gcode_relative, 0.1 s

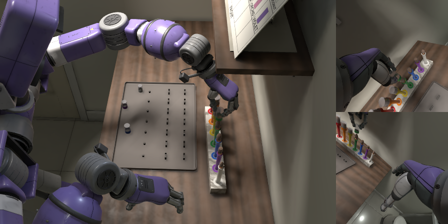R 430 -301 262, 0 0 -100, 100 0 0, 96, tips 15 -12 123, 21 106 124, 4 106 125, -13 107 122. L 674 -1 220, 0 0 -100, -84 54 0, 16, tips 15 -28 124, 23 -60 125, 6 -60 125, -10 -43 56. Base. Camera 422 -679 1055, 8 64 -77, 99 -14 -1

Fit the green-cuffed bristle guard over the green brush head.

T2 G91 G1 X0.0 Y-0.2 Z-6.6 A-0.3 B0.0 C0.0 S1.6
